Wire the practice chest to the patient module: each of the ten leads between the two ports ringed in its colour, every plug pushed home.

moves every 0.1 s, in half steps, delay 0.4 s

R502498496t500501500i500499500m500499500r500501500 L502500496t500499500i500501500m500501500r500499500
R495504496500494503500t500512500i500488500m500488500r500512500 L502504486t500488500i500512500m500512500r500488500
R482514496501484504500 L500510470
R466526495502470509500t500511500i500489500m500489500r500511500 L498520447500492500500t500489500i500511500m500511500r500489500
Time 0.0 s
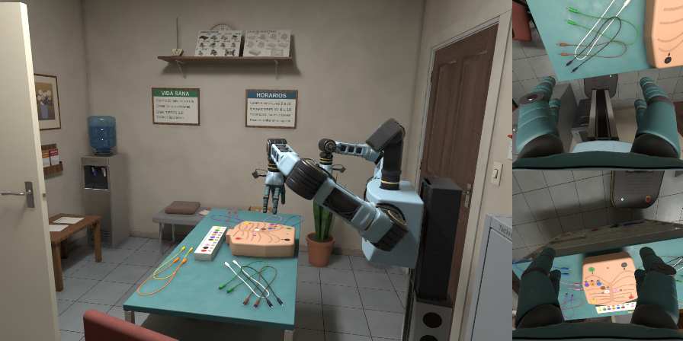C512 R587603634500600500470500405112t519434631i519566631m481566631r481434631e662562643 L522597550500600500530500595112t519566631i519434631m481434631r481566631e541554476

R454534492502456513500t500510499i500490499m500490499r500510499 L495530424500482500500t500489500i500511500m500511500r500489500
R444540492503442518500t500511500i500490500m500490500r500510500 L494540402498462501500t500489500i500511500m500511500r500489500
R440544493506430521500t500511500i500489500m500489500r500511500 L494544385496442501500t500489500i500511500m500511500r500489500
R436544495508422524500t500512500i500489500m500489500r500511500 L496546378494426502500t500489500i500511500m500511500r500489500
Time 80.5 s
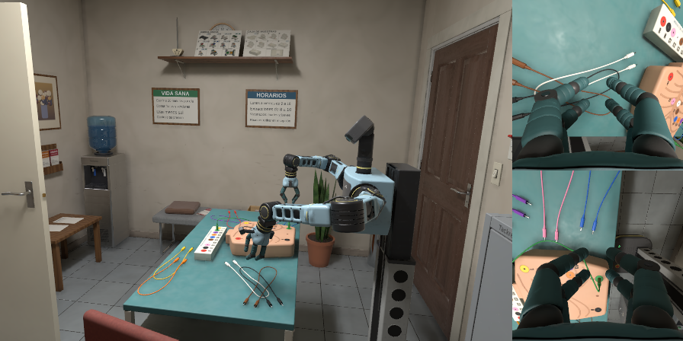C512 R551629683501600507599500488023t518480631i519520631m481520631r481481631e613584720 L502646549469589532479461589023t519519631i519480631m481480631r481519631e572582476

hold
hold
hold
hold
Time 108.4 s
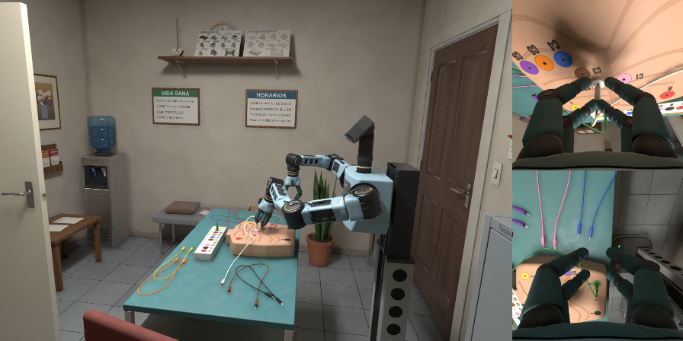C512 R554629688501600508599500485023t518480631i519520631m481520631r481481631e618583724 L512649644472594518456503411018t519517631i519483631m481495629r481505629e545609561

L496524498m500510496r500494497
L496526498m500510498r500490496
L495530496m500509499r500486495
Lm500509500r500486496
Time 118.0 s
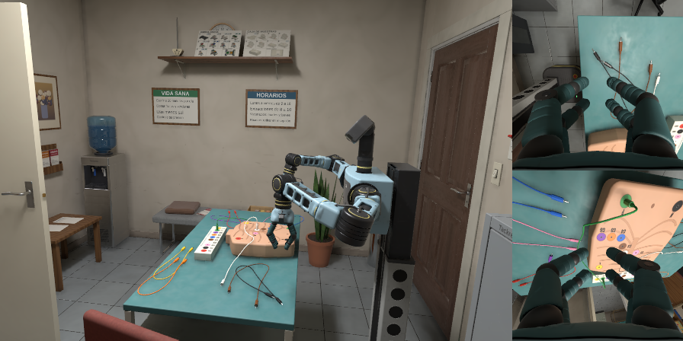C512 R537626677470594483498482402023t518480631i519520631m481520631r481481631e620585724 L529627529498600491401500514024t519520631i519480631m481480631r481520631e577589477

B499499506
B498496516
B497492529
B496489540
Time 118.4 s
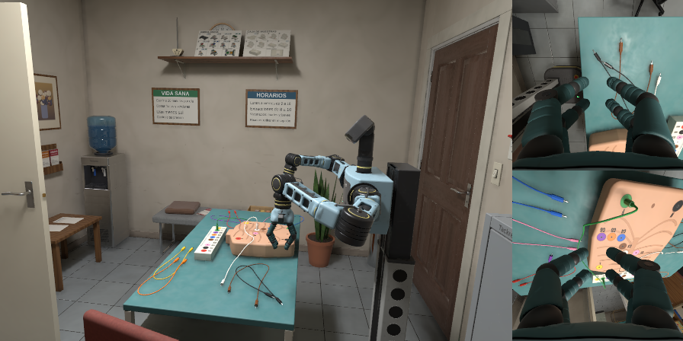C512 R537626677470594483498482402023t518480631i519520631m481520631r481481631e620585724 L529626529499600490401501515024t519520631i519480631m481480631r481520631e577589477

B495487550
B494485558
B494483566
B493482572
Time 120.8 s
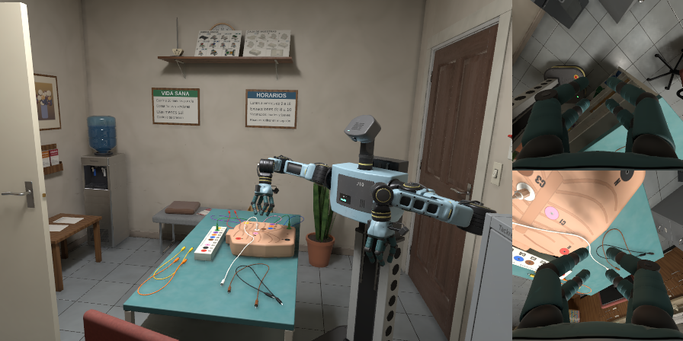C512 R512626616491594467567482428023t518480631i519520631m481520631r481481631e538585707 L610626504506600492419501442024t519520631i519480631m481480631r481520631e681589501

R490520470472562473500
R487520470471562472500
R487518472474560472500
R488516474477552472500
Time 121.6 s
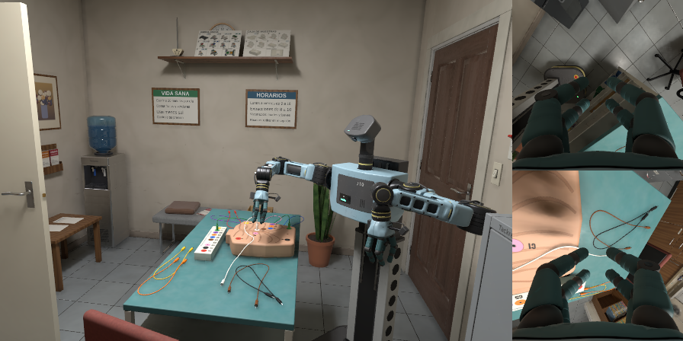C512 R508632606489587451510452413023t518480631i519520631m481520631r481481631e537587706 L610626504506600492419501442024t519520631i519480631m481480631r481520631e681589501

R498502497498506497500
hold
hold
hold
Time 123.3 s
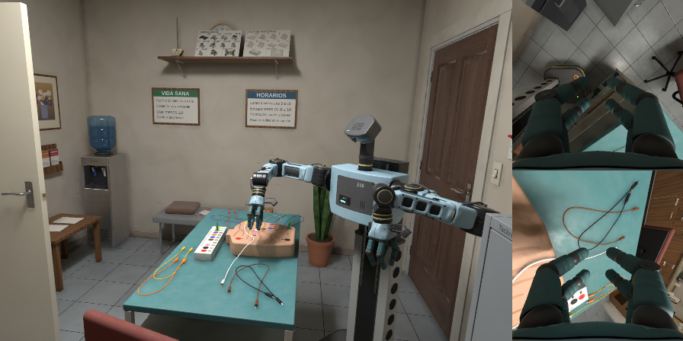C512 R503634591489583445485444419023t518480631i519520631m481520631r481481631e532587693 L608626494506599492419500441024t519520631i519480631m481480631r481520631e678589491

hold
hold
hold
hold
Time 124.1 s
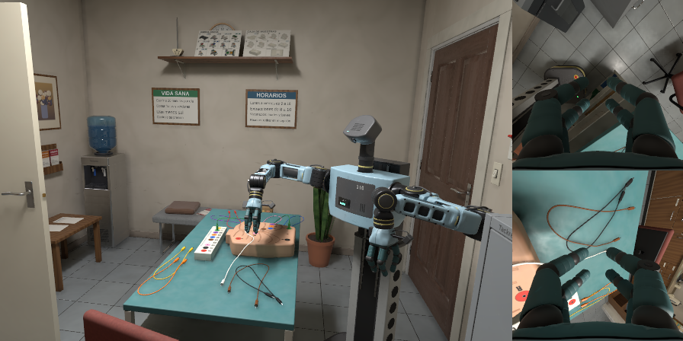C512 R501635585490583445485444418023t518480631i519520631m481520631r481481631e530587688 L606627488507600493420501441024t519520631i519480631m481480631r481520631e677589486

R500500497
R493498488496508495500
R482496473492516489500
R468496454487528482500
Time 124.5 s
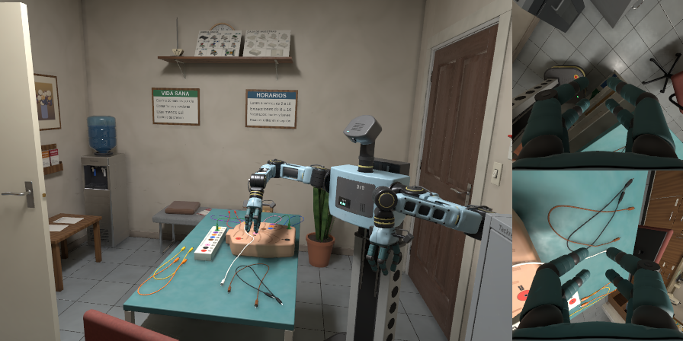C512 R501634586489583445485444418023t518480631i519520631m481520631r481481631e530587688 L606626489506600492420500441024t519520631i519480631m481480631r481520631e677589486

R459496441482536476500
R454500432478546467500
R449502428473554458500
R449510428470558453500
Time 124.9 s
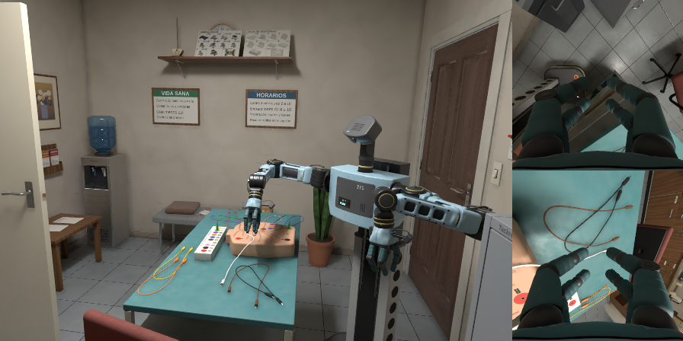C512 R500634583490582444480443420023t518480631i519520631m481520631r481481631e529587687 L606626489506600492420500441024t519520631i519480631m481480631r481520631e677589486

R447518432467558450500
R450530440469558448500e477516452
R453542447468556447500e481518454
R459556458468554444500
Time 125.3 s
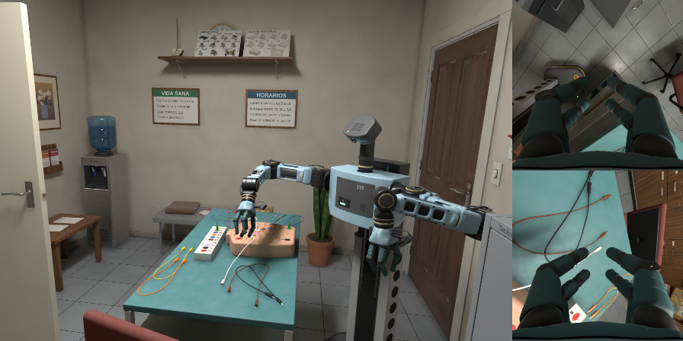C512 R491634571490577437450441436023t518480631i519520631m481520631r481481631e523587678 L606626489506599492420501441024t519520631i519480631m481480631r481520631e677589486

R462566466468552444500
R468570474472546446500
R473572478475540449500
R478570481478532457500
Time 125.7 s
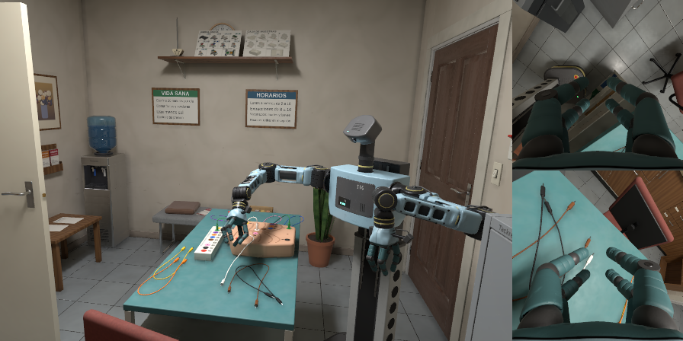C512 R483638561490569429420452465023t518480631i519520631m481520631r481481631e519589669 L606626489506600492420500441024t519520631i519480631m481480631r481520631e677588486

R482568483482526466500
R489556486488516481500
R496544491494508492500
R499526496
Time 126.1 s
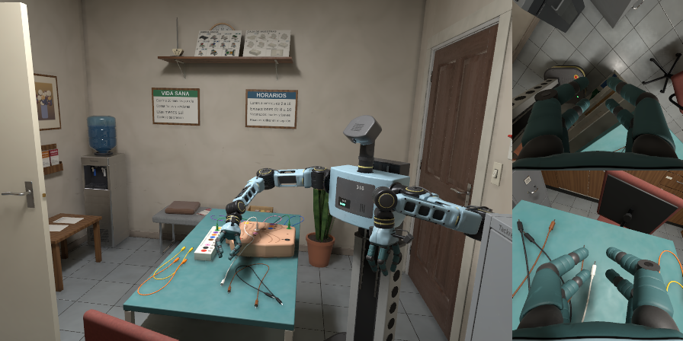C512 R477649554489559420402480499023t518480631i519520631m481520631r481481631e518597662 L606626489506600492420501441024t519520631i519480631m481480631r481520631e677589486

hold
hold
hold
R506514501496500501500
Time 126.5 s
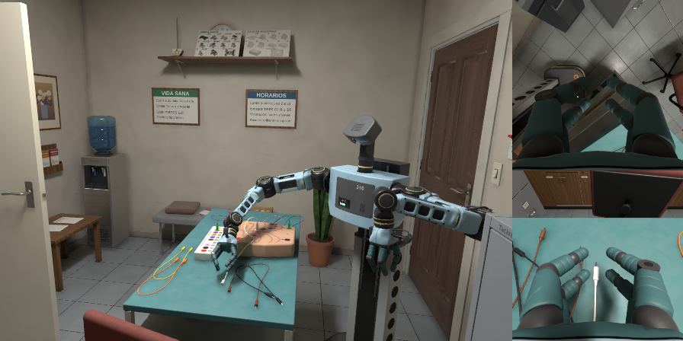C512 R473661550488553416401500514023t518480631i519520631m481520631r481481631e518606658 L606626489506600492420501441024t519520631i519480631m481480631r481520631e677589486

R507528500488500501500
R509540498484502502500
R506540498484502502500
R503534500487502502500
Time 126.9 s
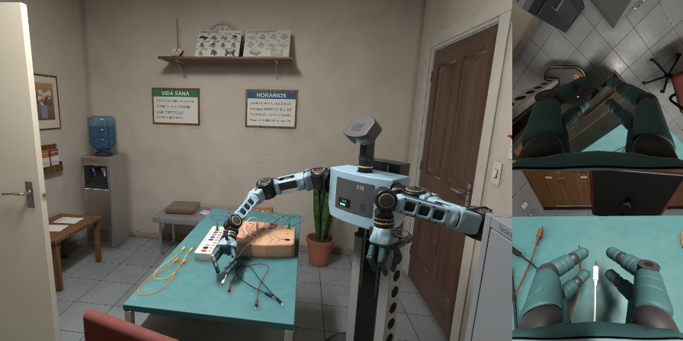C512 R473663550488553416401500514023t518480631i519520631m481520631r481481631e518607657 L606626489506600492420501441024t519520631i519480631m481480631r481520631e677589486

R501524502490502503500
R501512502
hold
R503502500
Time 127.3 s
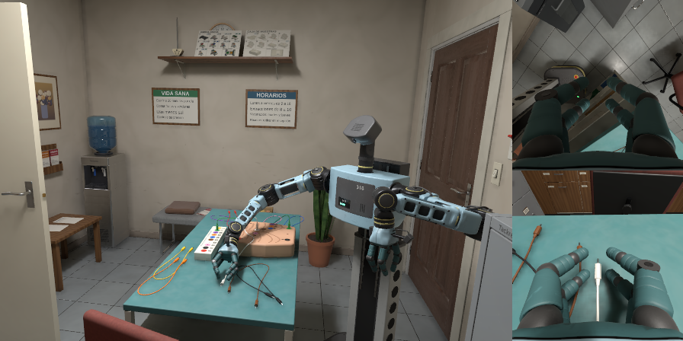C512 R474669549487546412401500514023t518480631i519520631m481520631r481481631e521616657 L606626489506600492420501441024t519520631i519480631m481480631r481520631e677589486

hold
hold
Rt500504500i500495500m500495500r500504500
R501500502
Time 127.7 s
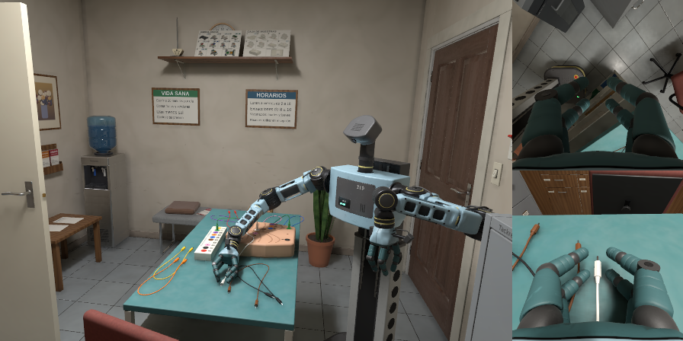C512 R474671549486542410401500515023t518480631i519520631m481520631r481481631e524621657 L606626489506600492420500441024t519520631i519480631m481480631r481520631e677589486

Rt500504500i500495500
Rt500504500i500495500m500495500r500505500
Rt500504500i500495500m500495500r500505500
Rt500504500i500495500m500495500r500505500
Rt500504500i500495500m500495500r500506500
Rt500504500i500495500m500495500r500506500
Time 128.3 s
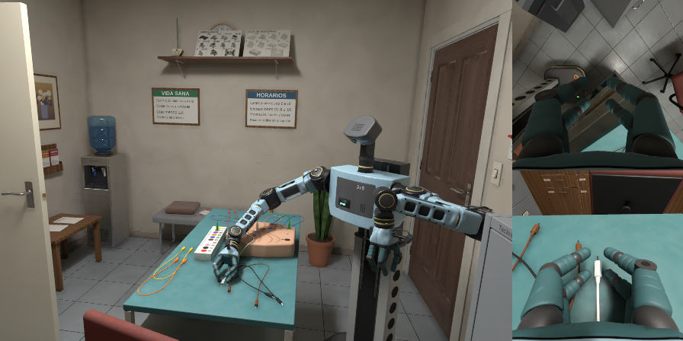C512 R474671549486542410401500515016t518484631i519515631m481516631r481483631e524621657 L606626489506600492420501441024t519520631i519480631m481480631r481520631e677589486

Rt500504500i500495500m500499500r500501499
Rt500504500i500495500m500500499r500501499
Rt500504500m500500499
Rt500502499i500495498m500493498r500507498
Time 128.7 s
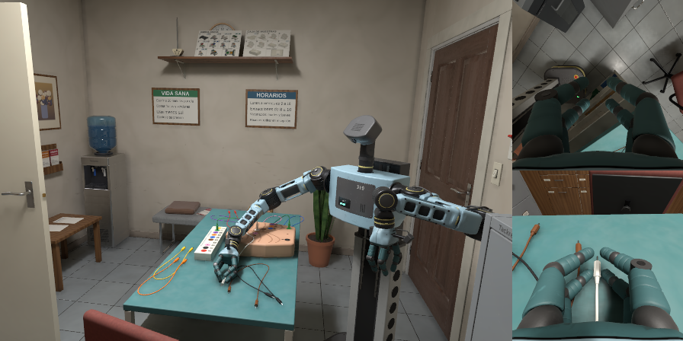C512 R474671549486542410401500515006t518488631i519510631m481512631r481486632e524621657 L606626489506600492420501441024t519520631i519480631m481480631r481520631e677589486

Rt500513493i500479488m500477489r500524489
Rt500508495i500486492m500483493r500517493
Rt500501499i500496498m500494498r500506498
Ri500497498
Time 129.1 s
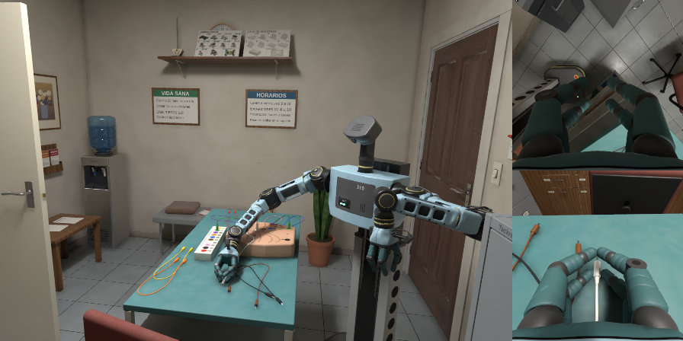C512 R474671549486542410401500515000t518492631i519506632m481512631r481486631e524621657 L606626489506600492420501441024t519520631i519480631m481480631r481520631e677589486

Rt500501500i500498498
Rt500501500
hold
Rt500501499
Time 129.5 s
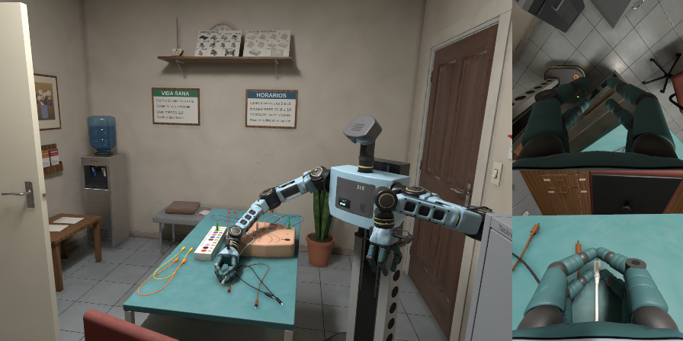C512 R474671549486542410401500515000t518493630i519505631m481510631r481488631e524621657 L606626489506600492420501441024t519520631i519480631m481480631r481520631e677589486

Rt500490501i500512501m500486493r500516493
Rr500516492
Rt500492501i500510501
hold
Rr500515493
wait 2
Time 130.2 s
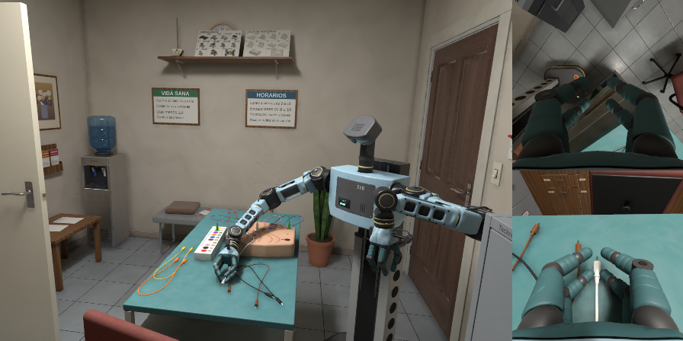C512 R474671549486542410401500515014t518484631i519514631m481510631r481488631e524621657 L606626489506600492420501441024t519520631i519480631m481480631r481520631e677589486

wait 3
R503500500
Re512520496
Re522538496
Re532552493
R501500502e536558488
Re541562482
Re545564474
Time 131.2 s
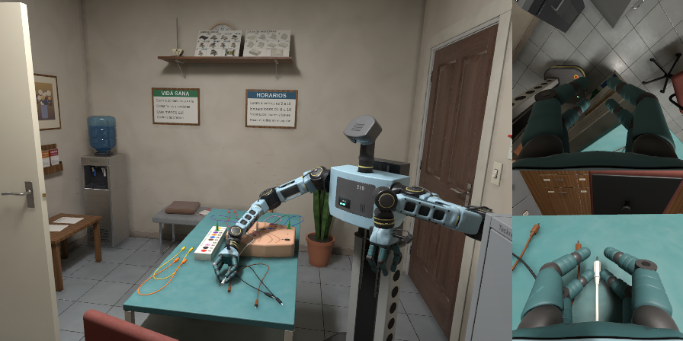C512 R474671549486542410401500515018t518483631i519516631m481510631r481488631e524622657 L606626489506600492420501441024t519520631i519480631m481480631r481520631e677589486

Re551562465
Re555560454
R500498503e557556443
Re559550431
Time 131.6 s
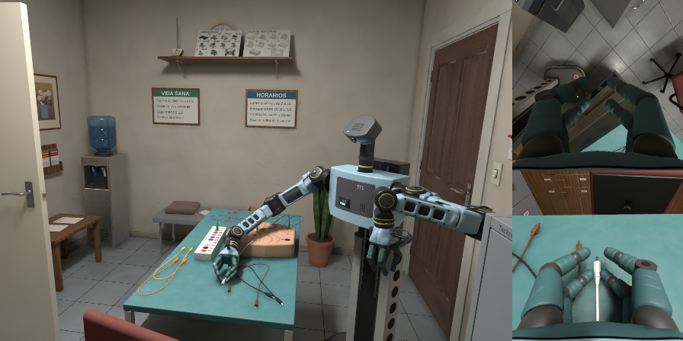C512 R475671549486542410401500515018t518483631i519517631m481510631r481488631e530631656 L606626489506600492420501441024t519520631i519480631m481480631r481520631e677589486

R498498504
R498498504
R498498504500500500500 L501498502
hold
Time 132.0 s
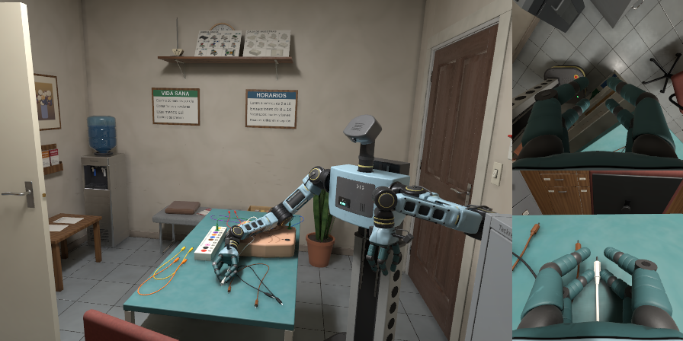C512 R475671549487542410401500515018t518483631i519517631m481510631r481488631e538640651 L606626489506599492420500441024t519520631i519480631m481480631r481520631e677588486

hold
hold
hold
Re484482509
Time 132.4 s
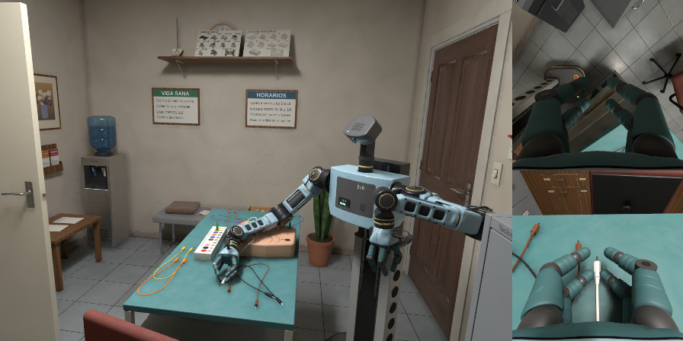C512 R474671549486542411401500515018t518483631i519517631m481510631r481488631e538640651 L606627488506600492420501441024t519520631i519480631m481480631r481520631e677588486

Re468466521
R501498502e459452525
Re460450523
Re463450517
Re466454511
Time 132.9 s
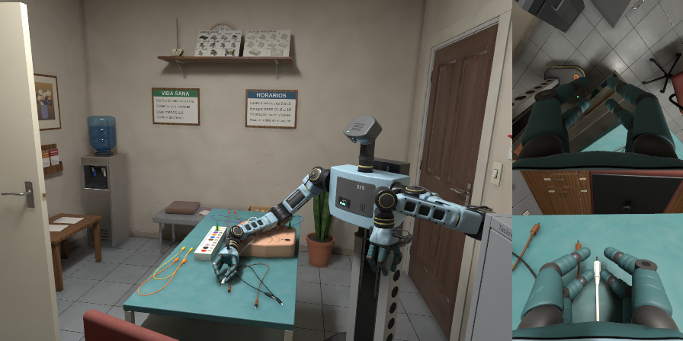C512 R474671549486542411401500515018t518483631i519517631m481510631r481488631e537639651 L606626489506600492420501441024t519520631i519480631m481480631r481520631e677588486

Re469456506
hold
hold
hold
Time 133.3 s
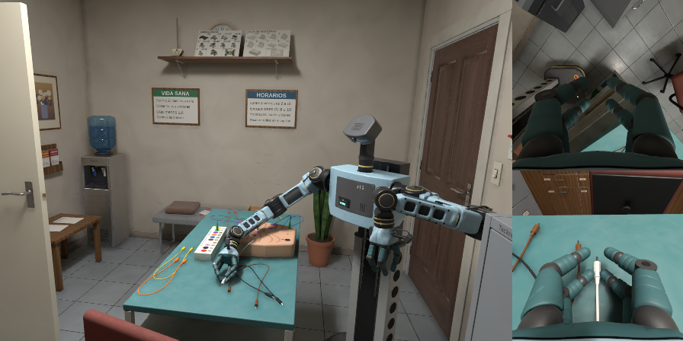C512 R474671549486542410401500515018t518483631i519517631m481510631r481488631e530631656 L606626489506600492420501441024t519520631i519480631m481480631r481520631e677588486

hold
hold
Re508512494
Re521532492
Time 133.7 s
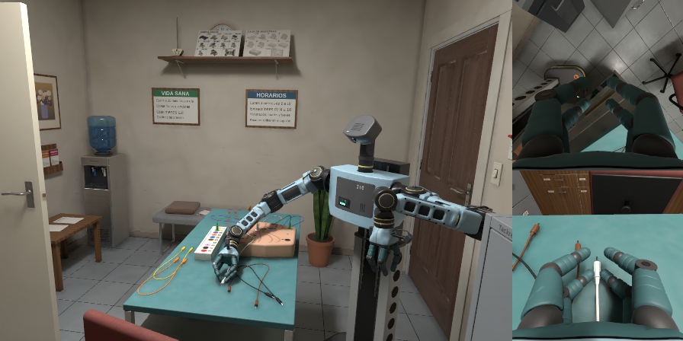C512 R474671549486542411401500515018t518483631i519517631m481510631r481488631e526625657 L606626489506600492420501441024t519520631i519480631m481480631r481520631e677588486

Re534550485
Re542560479
Re547562470
Re553562461
Re555560449
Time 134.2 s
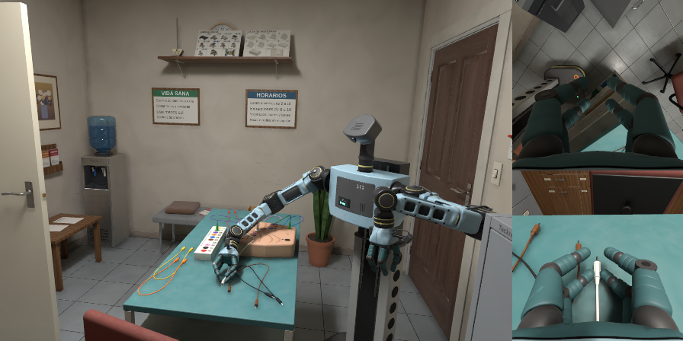C512 R474671549487542410401500515018t518483631i519517631m481510631r481488631e528627657 L606626489506600492420501441024t519520631i519480631m481480631r481520631e677588486

Re557554440
R500498500e558548427
R491494504502502503500e480482517 L502498496
L502498496
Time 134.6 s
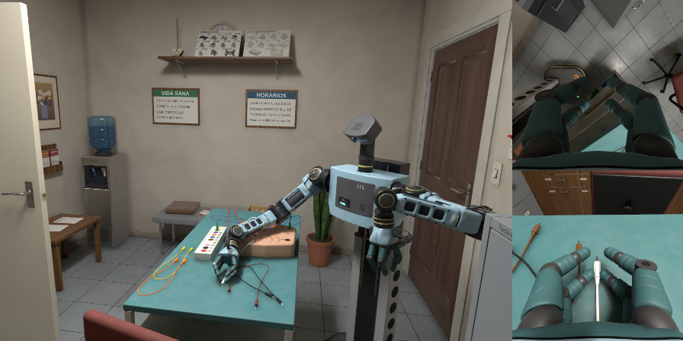C512 R474671549487542410401500514018t518483631i519517631m481510631r481488631e536638652 L606626489506600492420501441024t519520631i519480631m481480631r481520631e677588486

hold
R492498509501500502500e462464543
Re462464543
R492498513
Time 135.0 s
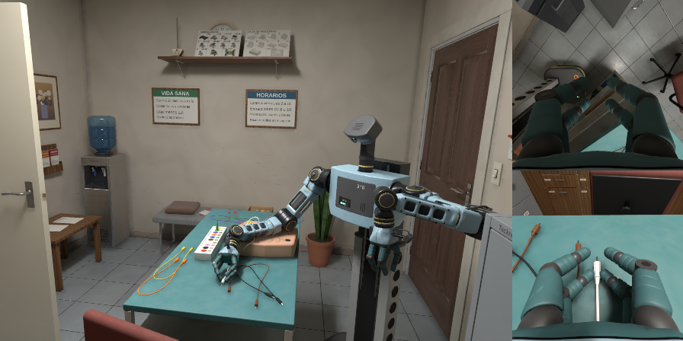C512 R474671550486542410401499515018t518483631i519517631m481510631r481488631e543644644 L606626489506600492420500441024t519520631i519480631m481480631r481520631e677588486

hold
hold
R503492500e499494496 L503494500e497494500
R500480500e499482496 L500482500e497482500
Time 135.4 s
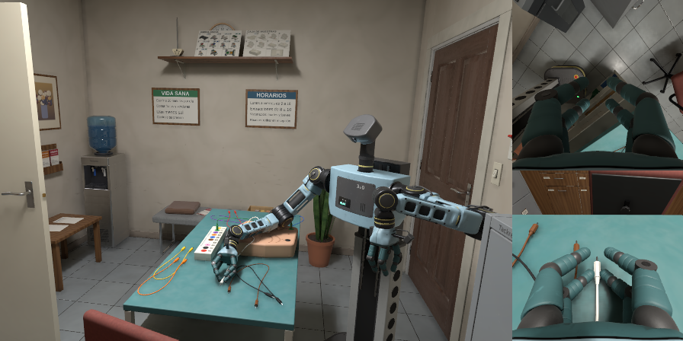C512 R473671550486543411401499515018t518483631i519517631m481510631r481488631e539641649 L606626488506600493420501441024t519520631i519480631m481480631r481520631e677588486

R501466502e499466496 L500466503e497466500
R501450502e499454498 L501450504e496454498
R502438503e498448501 L502438503e496450498
R501440502e497448500 L501442502e496450498
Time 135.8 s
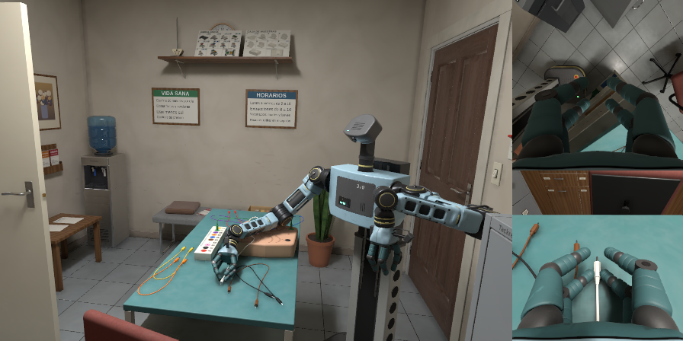C512 R473670550486543411401499515018t518483631i519517631m481510631r481488631e538640650 L606625488506600492420501441024t519520631i519480631m481480631r481520631e677588486

R501446502e499450498 L501448502e496452498
R501450502e500450497 L501452502e497452500
R501448502e500448497 L501448502e497450500
R501446502e500448497 L501446502e497448500
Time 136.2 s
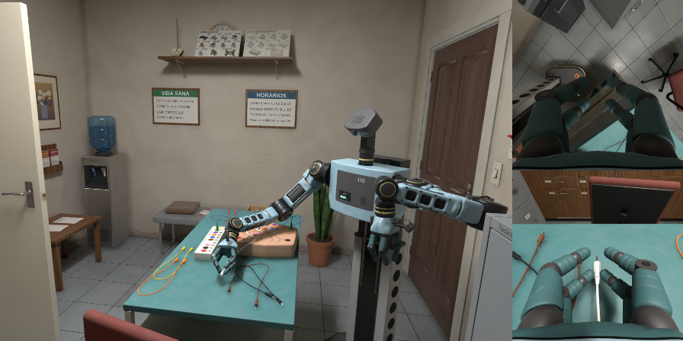C512 R473661550486543411401499515018t518483631i519517631m481510631r481488631e538633650 L606616489506600492420500441024t519520631i519480631m481480631r481520631e677581486

R501448502e500448497 L501448502e497450500
R501448502e500448497 L501450502e497450500
R501448502e499448498 L501448502e497448500
R501450502e500450497 L501450502e499450498
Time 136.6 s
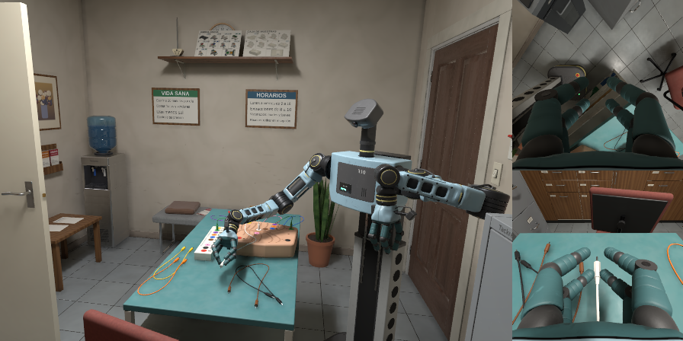C512 R473652550486543411401499515018t518483631i519517631m481510631r481488631e538624650 L606607489506600492420501441024t519520631i519480631m481480631r481520631e677572486

R502452503e500450497 L502452503e499452498
R502458503e501450494 L502458503e500452500
R501468502e502458493 L502468503e500458500
R501484502
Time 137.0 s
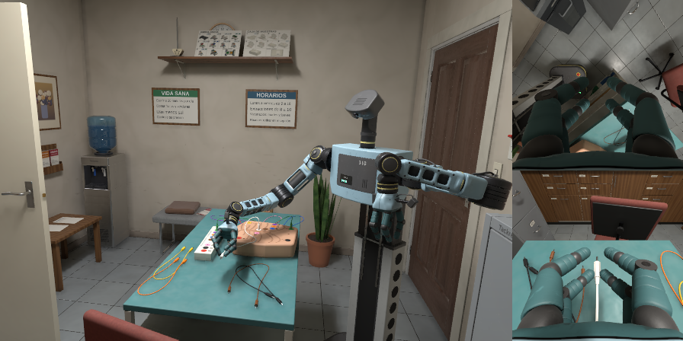C512 R473644550486543411401499515018t518483631i519517631m481510631r481488631e538615650 L606599488506600492420501441024t519520631i519480631m481480631r481520631e677563486

L501494502
hold
hold
hold
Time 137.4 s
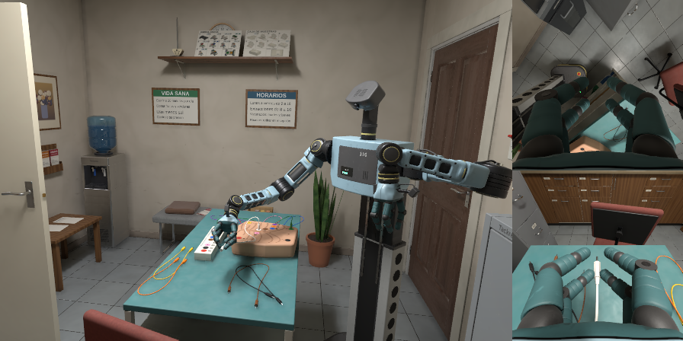C512 R473636550486543411401499515018t518483631i519517631m481510631r481488631e538606650 L606591489506599492420501441024t519520631i519480631m481480631r481520631e677554486

R497496520500502497500
R490498537501504492500
R481500554502512476500
R475500561503522460500
R469502566504532445500
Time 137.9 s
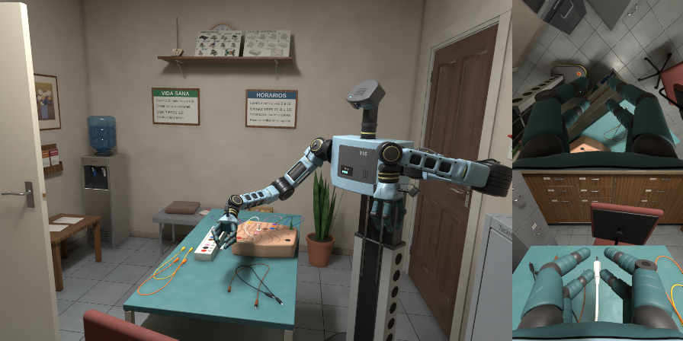C512 R473636550486543411401499515018t518483631i519517631m481510631r481488631e538605650 L606591488506600492420501441024t519520631i519480631m481480631r481520631e677553486

R469504568504540435500
R467506570505544429500
R471506569505548429500
R472504566505550429500
